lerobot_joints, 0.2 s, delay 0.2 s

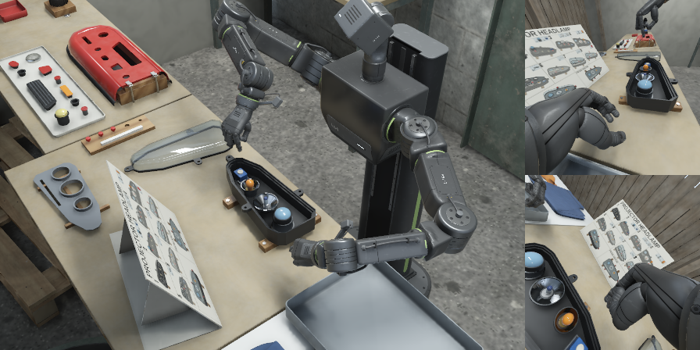R joints 132 47 -110 129 83 -64 71, 446 -96 199, 3 3 -100, 96 27 4, 0, tips 18 37 67, 15 40 105, 5 37 63, -8 33 55, -19 32 50. L joints 78 64 -71 85 129 -81 -24, 482 262 117, -45 -31 -84, -57 82 0, 24, tips 13 -21 105, 20 -58 106, 5 -57 105, -8 -34 55, -18 -32 50. Torso joints 629. Base. Camera 1158 1053 1311, -42 -61 -67, -81 58 -3
{"right_j1.pos": 132.1, "right_j2.pos": 46.6, "right_j3.pos": -110.1, "right_j4.pos": 128.6, "right_j5.pos": 82.7, "right_j6.pos": -64.4, "right_j7.pos": 70.7, "right_grip.pos": 0, "right_thumb_x.pos": 18.0, "right_thumb_y.pos": 37.2, "right_thumb_z.pos": 67.4, "right_index_x.pos": 14.6, "right_index_y.pos": 40.5, "right_index_z.pos": 104.7, "right_middle_x.pos": 5.0, "right_middle_y.pos": 36.8, "right_middle_z.pos": 62.8, "right_ring_x.pos": -8.5, "right_ring_y.pos": 33.4, "right_ring_z.pos": 55.3, "right_little_x.pos": -18.9, "right_little_y.pos": 32.3, "right_little_z.pos": 49.9, "left_j1.pos": 78.2, "left_j2.pos": 63.7, "left_j3.pos": -71.5, "left_j4.pos": 84.9, "left_j5.pos": 129.2, "left_j6.pos": -81.0, "left_j7.pos": -24.3, "left_grip.pos": 30, "left_thumb_x.pos": 13.0, "left_thumb_y.pos": -20.9, "left_thumb_z.pos": 104.6, "left_index_x.pos": 19.9, "left_index_y.pos": -57.5, "left_index_z.pos": 105.6, "left_middle_x.pos": 4.9, "left_middle_y.pos": -57.3, "left_middle_z.pos": 105.1, "left_ring_x.pos": -8.2, "left_ring_y.pos": -33.6, "left_ring_z.pos": 55.3, "left_little_x.pos": -17.6, "left_little_y.pos": -32.4, "left_little_z.pos": 49.8, "t1.pos": 628.7, "forward.pos": 0.0, "left.pos": 0.0, "turn_left.pos": 0.0}

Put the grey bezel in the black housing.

{"right_j1.pos": 133.9, "right_j2.pos": 42.7, "right_j3.pos": -111.4, "right_j4.pos": 125.8, "right_j5.pos": 84.9, "right_j6.pos": -68.8, "right_j7.pos": 76.9, "right_grip.pos": 0, "right_thumb_x.pos": 18.0, "right_thumb_y.pos": 37.1, "right_thumb_z.pos": 67.3, "right_index_x.pos": 14.3, "right_index_y.pos": 40.0, "right_index_z.pos": 104.8, "right_middle_x.pos": 5.2, "right_middle_y.pos": 36.9, "right_middle_z.pos": 63.2, "right_ring_x.pos": -8.6, "right_ring_y.pos": 32.7, "right_ring_z.pos": 55.9, "right_little_x.pos": -18.8, "right_little_y.pos": 32.3, "right_little_z.pos": 49.6, "left_j1.pos": 78.1, "left_j2.pos": 63.6, "left_j3.pos": -71.5, "left_j4.pos": 84.8, "left_j5.pos": 129.1, "left_j6.pos": -80.9, "left_j7.pos": -24.4, "left_grip.pos": 30, "left_thumb_x.pos": 13.0, "left_thumb_y.pos": -20.7, "left_thumb_z.pos": 104.6, "left_index_x.pos": 19.8, "left_index_y.pos": -57.6, "left_index_z.pos": 105.5, "left_middle_x.pos": 4.9, "left_middle_y.pos": -57.3, "left_middle_z.pos": 105.1, "left_ring_x.pos": -8.3, "left_ring_y.pos": -33.5, "left_ring_z.pos": 55.5, "left_little_x.pos": -17.4, "left_little_y.pos": -32.4, "left_little_z.pos": 49.8, "t1.pos": 629.8, "forward.pos": 0.0, "left.pos": -0.1, "turn_left.pos": 0.0}
